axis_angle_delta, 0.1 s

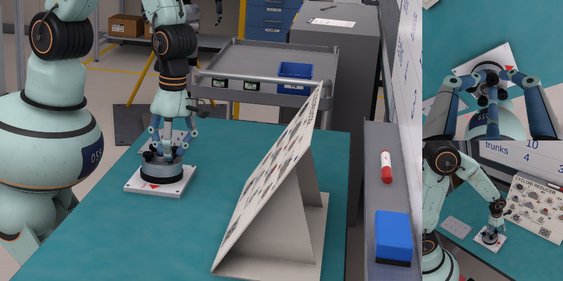R 300 -177 85, -1 0 -100, -82 -57 1, 28, tips 0 -22 146, 20 10 146, -19 12 146. Base. Camera 662 -1606 656, -17 92 -34, 98 20 5

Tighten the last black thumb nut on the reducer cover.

rotation: 0.00 0.00 1.00 30.0; gripper: 2.9; thumb: 0.0 -0.1 0.0; index: 0.0 0.1 0.0; middle: -0.1 0.1 0.0
base: 0.0 0.0 0.0
